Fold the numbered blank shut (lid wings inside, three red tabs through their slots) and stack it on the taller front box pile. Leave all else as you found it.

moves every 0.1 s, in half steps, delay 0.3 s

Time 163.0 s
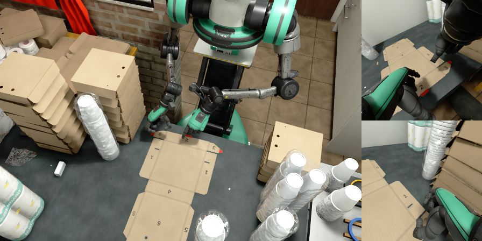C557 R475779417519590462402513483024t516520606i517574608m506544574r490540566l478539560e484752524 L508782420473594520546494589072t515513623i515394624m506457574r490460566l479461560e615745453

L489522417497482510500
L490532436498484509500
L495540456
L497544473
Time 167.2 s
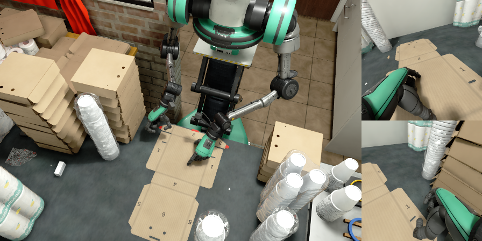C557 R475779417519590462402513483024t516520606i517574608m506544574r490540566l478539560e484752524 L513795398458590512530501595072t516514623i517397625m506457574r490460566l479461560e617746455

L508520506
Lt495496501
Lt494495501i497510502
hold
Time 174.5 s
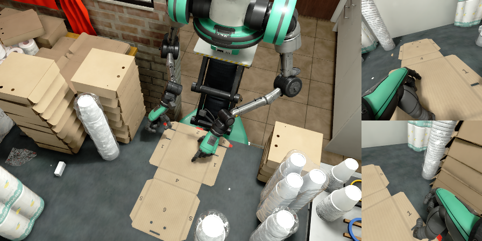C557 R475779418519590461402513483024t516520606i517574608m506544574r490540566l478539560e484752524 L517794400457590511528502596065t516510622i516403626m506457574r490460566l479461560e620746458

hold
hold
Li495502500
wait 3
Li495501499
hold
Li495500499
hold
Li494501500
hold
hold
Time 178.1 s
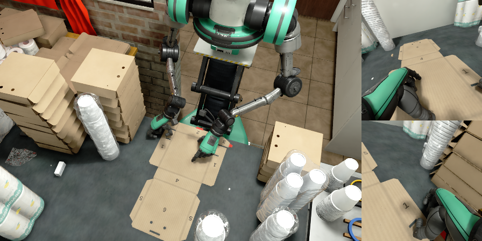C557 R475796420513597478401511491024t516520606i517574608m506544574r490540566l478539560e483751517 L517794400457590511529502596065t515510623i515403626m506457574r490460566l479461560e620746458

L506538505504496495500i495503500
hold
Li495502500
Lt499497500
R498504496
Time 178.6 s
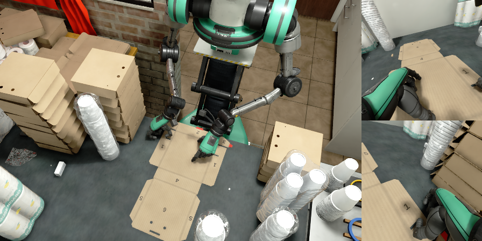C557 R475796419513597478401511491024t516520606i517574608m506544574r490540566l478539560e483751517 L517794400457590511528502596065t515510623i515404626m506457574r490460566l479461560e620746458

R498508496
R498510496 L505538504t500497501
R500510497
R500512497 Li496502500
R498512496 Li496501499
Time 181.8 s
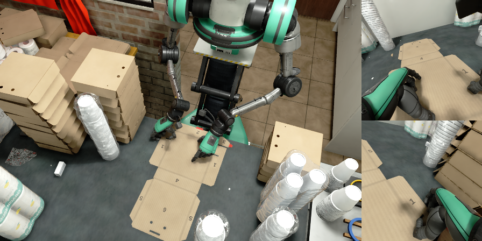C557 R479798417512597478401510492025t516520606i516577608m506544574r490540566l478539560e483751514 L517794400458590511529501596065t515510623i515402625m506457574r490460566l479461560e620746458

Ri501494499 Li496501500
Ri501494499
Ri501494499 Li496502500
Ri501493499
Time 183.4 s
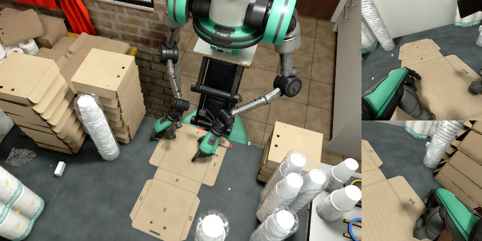C557 R479798417512597478401510491026t516519606i516577609m506544574r490540566l478539560e483751515 L517794400458590511528502596066t515510622i515403626m506457574r490460566l479461560e620746458

R512494494
R513492492i502485495 Li496500499
R513494492
R513494492i503484494 Li496501500
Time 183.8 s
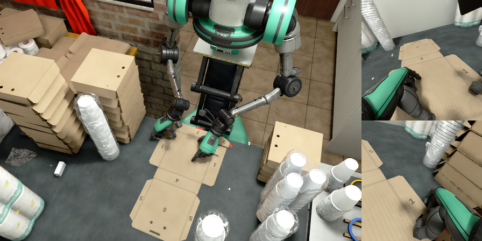C557 R479797418513597478401511491026t516519606i516578609m506544574r490540566l478539560e483751515 L517794400458590511528502596066t515510622i515403626m506457574r490460566l479461560e620746458

R513494492 Li496502500
R516494492i503484494
R519490491i503484494 Li497502500
R522488491i503484494
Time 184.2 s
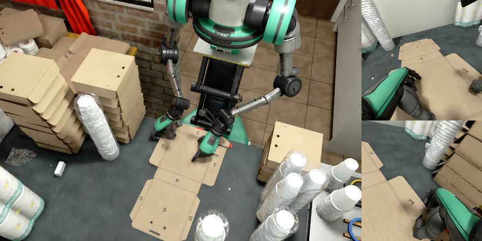C557 R479795418512597478401511491025t516519606i516576608m506544574r490540566l478539560e483751514 L517794400458590511528502596066t515510622i515403626m506457574r490460566l479461560e620746458

R523490489i503484495e496498492
R520494493i502485496e490496493 Li497503500
R504500501e488498503 Lt500498500
R486510505i500497501
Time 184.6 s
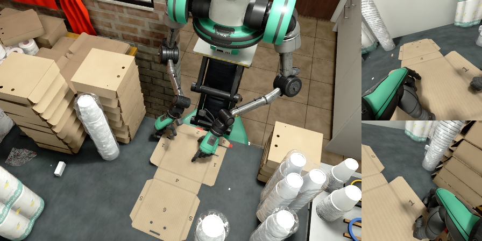C557 R481791417512597478401510491023t516520606i517573605m506544574r490540566l478539560e483751513 L517794400458590511528502596066t515510622i516403626m506457574r490460566l479461560e620746458

R471520506500500497500i498510504
R474534505498500496500i498512505 Li495504501
R486538502498500493500 Li495505501
R497532498498500493500i499504501
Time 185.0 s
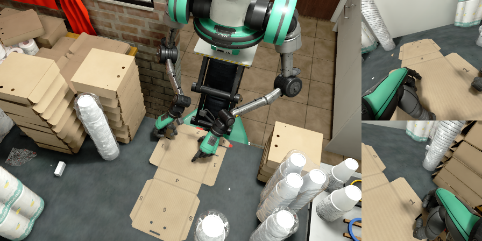C557 R480793418514597478401512490019t516520606i518564604m506544574r490540566l478539560e480751515 L517794400457590511528502596066t517511622i517403626m506457574r490460566l479461560e620746458

R501520496 Li496504500
Li495503500
Ri500501501 Li495502499
hold
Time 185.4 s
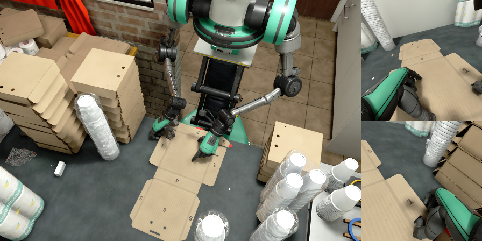C557 R478799418517596476402515490024t516520606i517573607m506544574r490540566l478539560e480751517 L517794400457590510528502596066t516511622i516404626m506457574r490460566l479461560e620746458

Li495501499
Ri499502501
R504506495
R508506493 Li495502500
R510506493
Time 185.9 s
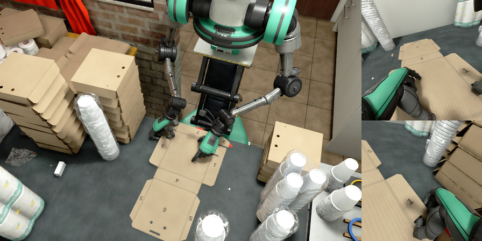C557 R478799418517596476402515490023t516520606i517573607m506544574r490540566l478539560e480751517 L517794400457590511528502596066t516511622i516403626m506457574r490460566l479461560e620746458

R512506491 Li495503500
R512506491i500500501
R509506492i500500502
Rm500500501
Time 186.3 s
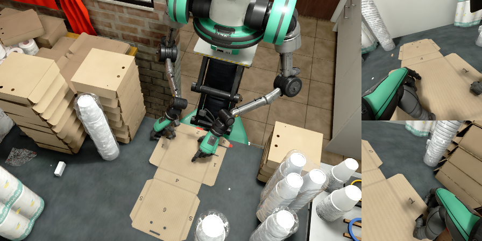C557 R480798418517596476402515490025t516520606i516575607m506544574r490540566l478539560e481751516 L517794400458590511528502596066t516510622i515403626m506457574r490460566l479461560e620746458

Ri500498501
Lt500498501
Ri500497501
hold
Lt501498500
Ri500497500 Lt501498500i496503500
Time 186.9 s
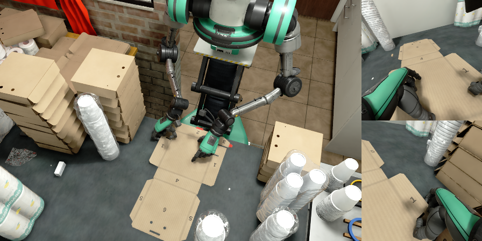C557 R480798417517596476402515490025t516520606i516576608m506544574r490540566l478539560e482751516 L517794400458590511529502596066t516511622i515403626m506457574r490460566l479461560e620746458

hold
R506506495501498496500
R513502492499498492500 Lt501498500
R520494490497500488500i500497500 Lt502498500i496504500
R524484488495500484500i501496499
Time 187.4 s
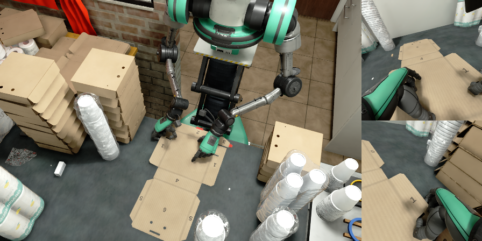C557 R480798417517596476402515490025t516520606i516575608m506544574r490540566l478539560e482751516 L517794400458590511529502596066t516510622i515403626m506457574r490460566l479461560e620746458

R525476486493498482500m500499500
R529474484493498482500i501493497
R535476483493498480500e504500498 Li496505501
R540480480492498477500i502490496m500499500
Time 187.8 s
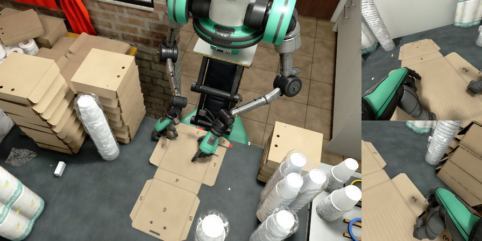C557 R483794417526593473403524490027t516520606i516578610m506544575r490540566l478539560e482751517 L517794400458590510528503596066t518511622i515403626m506457574r490460566l479461560e620746458

R543488479492498477500i502489495 Lt499498501
R544496480492498477500i502488495e496500499 L506538502
R540504482493498480500i502490496m501500503e487498501
R533502482492498484500i501495499m500501501e496498499 Li496504500
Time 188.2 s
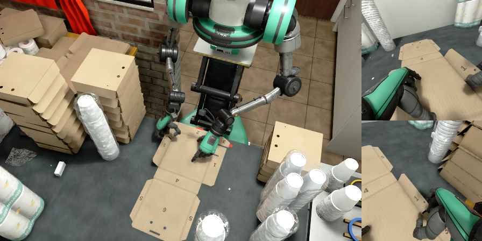C557 R489788414539586468408537488024t516519606i516576608m506542572r490540566l478539560e483751516 L517794400457590510528503596065t518510622i515403626m506457574r490460566l479461560e620746458

R532506484494500488500i500498500e504500495 L505538504t498498500i496503499
R529514484498500493500i499501501e496498489 Lt497498500i496502499
R528520486i499502502e492496487
R522522487i499503502e498498489 Li496504501
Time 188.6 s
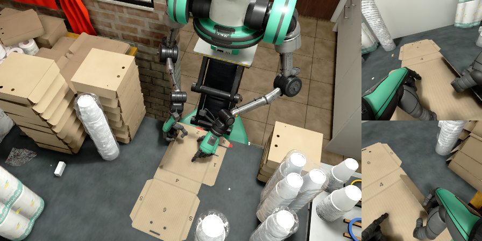C557 R497788411549580464413546485020t516520606i518567605m506543575r490540566l478539560e482751516 L517794400457590510528503596065t519510622i516403626m506457574r490460566l479461560e620746458

R516524489i499504502
R509522492
R502518494i499503501 Lt497498500
Ri499503501
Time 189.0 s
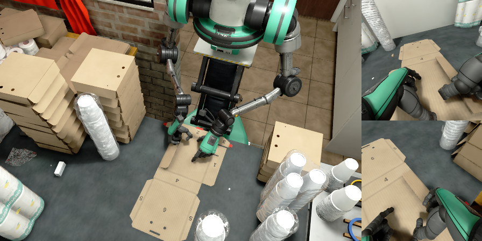C557 R503792409549579464413547485022t516520606i517570607m506544575r490540566l478539560e482751513 L517794400457590510528503596065t519510622i516403626m506457574r490460566l479461560e620746459

Li496503500
Ri499504501 Lt496498501i495502500
R498508496
Ri499505501 Li496501499
Ri499505502 Lt496498500i496499498
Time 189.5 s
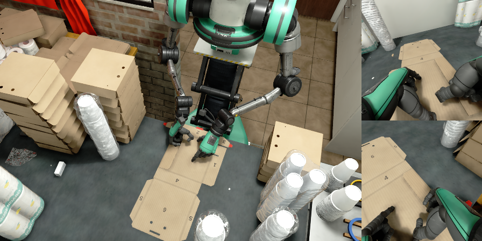C557 R503793409549579463413547485023t516520606i517571607m506544575r490540566l478539560e483751513 L517794400457590510528503596065t518510622i515403626m506457574r490460566l479461560e620746458

Ri499505502 Li496498498
R495502496i499505502 Li496498499
R488484499 Li496500500
R478468503503500500500 Lt495498500
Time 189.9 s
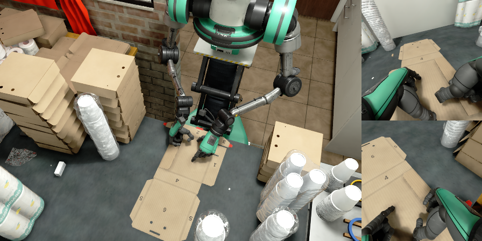C557 R503793409549579463413547485023t516520606i517572607m506544575r490540566l478539560e483751513 L517794400457590510528502596065t518510623i515402625m506457574r490460566l479461560e619746458

R468464506506500509500
R461476509509500519500
R457494511511500528500i500500499
R456508512513500532500i500499499
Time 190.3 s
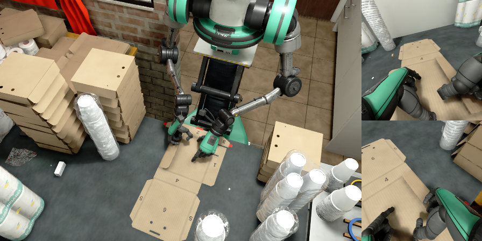C557 R501789410548580464413546485025t516520606i516577609m506544575r490540566l478539560e481750513 L517794400457590510528503596065t518510622i515402626m506457574r490460566l479461560e620746458

R456518512515500533500i500497499 Lt495498500
R460522510515500531500
R470520507511500526500e486494489
R478514503507500520500 Lt494498500
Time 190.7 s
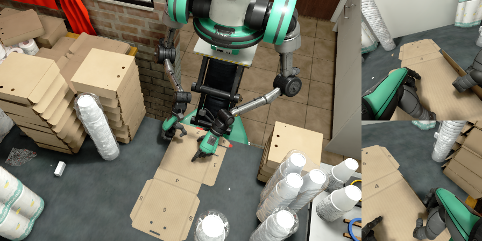C557 R491788413530591471405528488025t516519606i516576608m506544575r490540566l478539560e478749512 L517794400457590510528502596065t518510622i515402626m506457574r490460566l479461560e620746458

R486510502506500512500
R491506498
hold
R498494496 Li497499499
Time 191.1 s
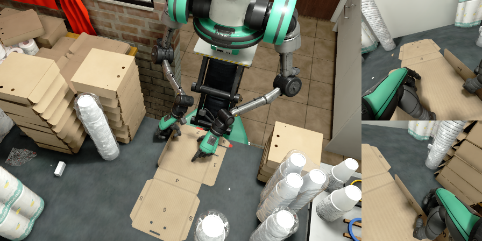C557 R485791416514596477401512490024t516519606i516574608m506544575r490540566l478539560e475748510 L516794400457590510527503596065t518510622i515402626m506457574r490460566l479461560e619746459

R501472496
R499458494 Lt494498500
R499470494
Li497500500
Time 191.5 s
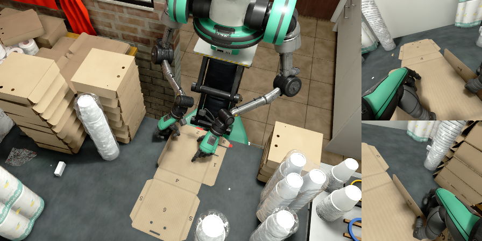C557 R484790416513597478401511490024t516519606i516574608m506544575r490540566l478539560e475748510 L516794400457590510527502596065t517510622i515402625m506457574r490460566l479461560e619746459

Lt493498500i497501500
hold
hold
hold
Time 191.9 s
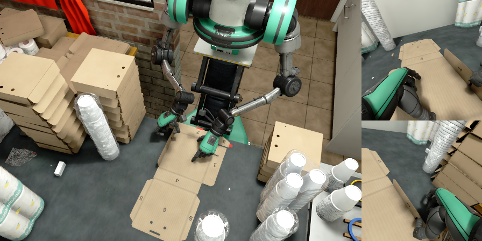C557 R484785416513597478401511490024t516519606i516574608m506544575r490540566l478539560e475748509 L516794400457590510527502596066t517510622i515402626m506457574r490460566l479461560e619746459

Li498501500
Lt492497500
hold
Li497502500
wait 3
Lt491497500
hold
Li498503500
hold
hold
Li498504501
Lt491497500i498505501
Lt490497500
hold
hold
Li498505501
hold
Lt489496499
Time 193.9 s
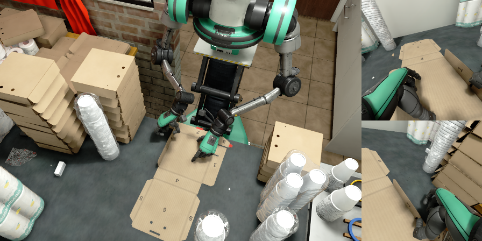C557 R484785416513597478401511490024t516519606i516574608m506544575r490540566l478539560e475748509 L516794400457590510526502596065t517510623i515403626m506457574r490460566l479461560e619747459

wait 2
Lt488496500
Lt488496500
Li498504501
Li498503500
Lt488496499
Lt487496499i498502500
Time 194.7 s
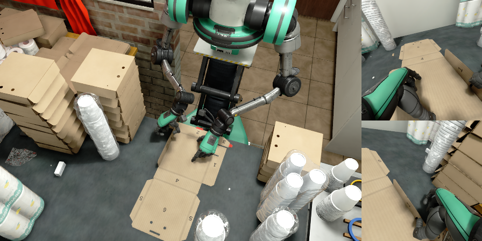C557 R484785416513597478401511490024t516519606i516574608m506544575r490540566l478539560e475748509 L516794400457590509526503596066t517510622i515403626m506457574r490460566l479461560e619747459

Li498502500
hold
R498504499
R493510527502500501500
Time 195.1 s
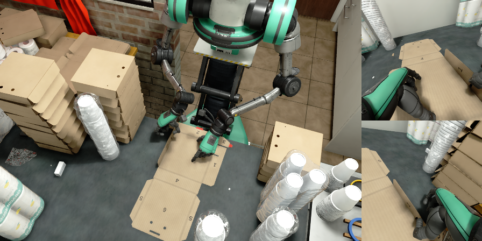C557 R484785416513597478401511490024t516519606i516574608m506544575r490540566l478539560e475748509 L516794400457590510526502596065t516510622i515403626m506457574r490460566l479461560e619747459

R485518561502500504500
R481522580502500507500 Lt486496499
R481522583502500507500e471492576
R482524579504500505500t501500500e472486571
R483526570504502505500t500500501e477486565
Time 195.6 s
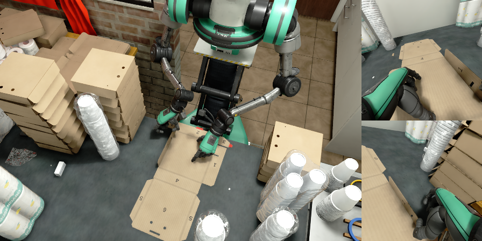C557 R482787425511597479401509490024t517520606i516574608m506544575r490540566l478539560e472748519 L516794400457590510526502596065t516510622i515403626m506457574r490460566l479461560e619747459

R489534542e490492540 Li498503500
R497544515t499500500e501498516 Lt486496499
R500532497
R499514494 Li499505501
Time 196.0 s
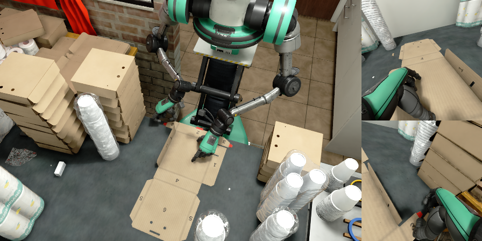C557 R479792442507598480401505491024t517520607i516574608m506544575r490540566l478539560e467746532 L516794400457590510526502597065t516510622i515402626m506457574r490460566l479461560e619747459

hold
Lt485495499i499506501
hold
Li499506501
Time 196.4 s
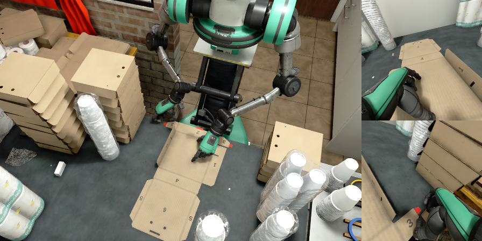C557 R479797442507598480401505491024t516520606i516574608m506544575r490540566l478539560e468746533 L516794400457590510526502597066t516510622i515403626m506457574r490460566l479461560e619747459

R498504496
R500508497 L508540503
R500510497
R501510496
R499512494
R498512496
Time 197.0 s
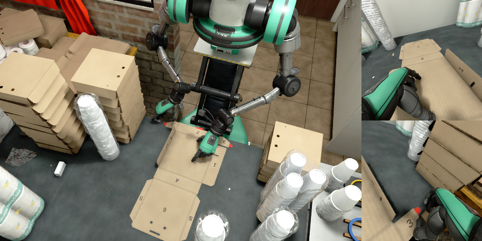C557 R479798442507598480401505491024t516520606i516574608m506544575r490540566l478539560e468746533 L516794400457590510526502597065t516510623i515403626m506457574r490460566l479461560e619747459

R498510496
R500512497 Lt486496499
R498502496
Ri500500501 Lt487496499
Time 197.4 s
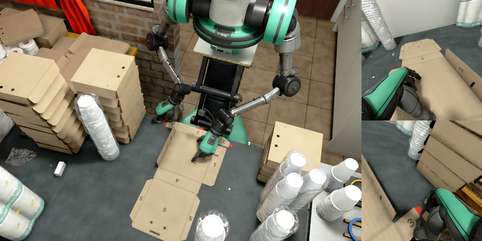C557 R478799442507598480401505491024t516520606i516574607m506544575r490540566l478539560e468746533 L516794400457590510526502597065t516510623i515403626m506457574r490460566l479461560e619747459

hold
R501502496 Lt488496499
hold
hold
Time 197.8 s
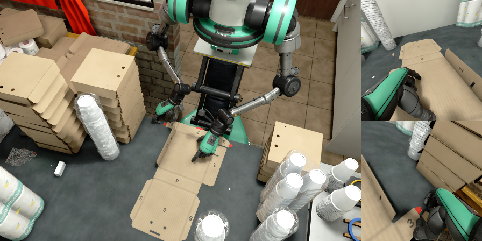C557 R478799442507598480401505491024t516520606i517573607m506544575r490540566l478539560e468746533 L516794400457590510526502597065t516510623i516403626m506457574r490460566l479461560e619747459

Ri500501500
Lt489496499
R501502496 Lt490496500
R505502494 Lt491496500
R509502492i500500501 Lt493496500
R509504492 Lt493497500
R509504492 Lt493496500
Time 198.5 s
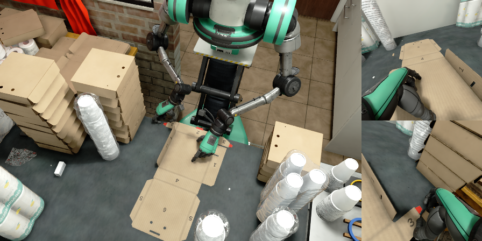C557 R479799442507598480401505491024t516520606i517574607m506544575r490540566l478539560e469746533 L516794400457590509526503597066t517510623i516403626m506457574r490460566l479461560e619747459

R510504493 Lt493496500
R510504493 Lt494496500i497506501
R510504493
R509506492
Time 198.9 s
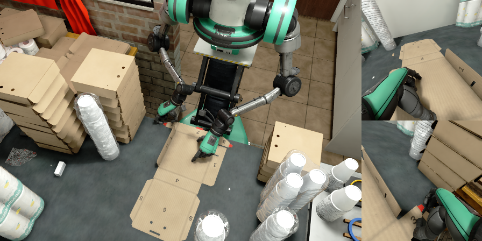C557 R481799441507598480401505491024t516520606i517574608m506544575r490540566l478539560e470747531 L517794400457590510527502596065t518510623i517403626m506457574r490460566l479461560e619746459

R512506491i500498500
R498502496
R495504496i500495500 Li497506501
Ri500495499
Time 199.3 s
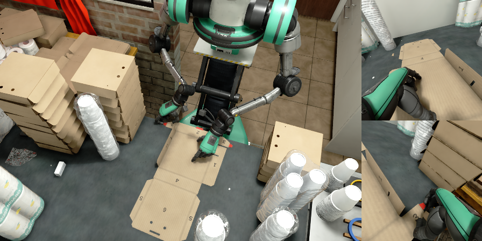C557 R483799441506598480400504492026t516520606i516578608m506544575r490540566l478539560e472748531 L517794400457590510527502596065t518510623i516403626m506457574r490460566l479461560e619746459

Ri500496499
Lt493497500
Rt501500500i500496499 Li496506500
Ri500497499 Li496505500
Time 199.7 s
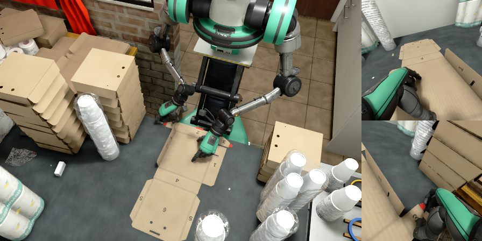C557 R482799441506598480401505491025t516520606i516575608m506544575r490540566l478539560e471748531 L517794400457590510527502596065t518510623i516403626m506457574r490460566l479461560e619746459

Rt500503500i500495499m500500498r500500498l501500498
R504506495503498502500t500505499i501494498m500500497r500500497
R506506495505498506500t500504499m500500497l501500497 Lt493496501
R506506495504498505500m500500497r500500497l501500497
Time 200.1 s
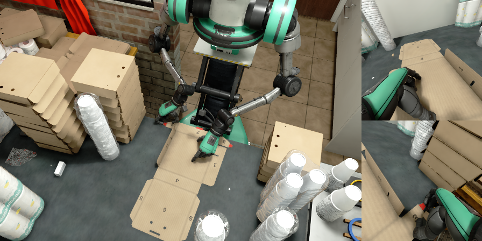C557 R482799441506598480401505491024t517520606i516575608m506544574r490540566l479539560e471747531 L517794400457590510527503596065t518510622i515403626m506457574r490460566l479461560e619746459

Rm500500497r500500497
R504504495502500504500m500500497r500500497l501500498 Lt493496500i497505501
R506504495502500507500t500500501i501494499m500500497r500500497l500500498 Lt492497500
R506504495504498508500t500499501i501495499m500500497l500500498
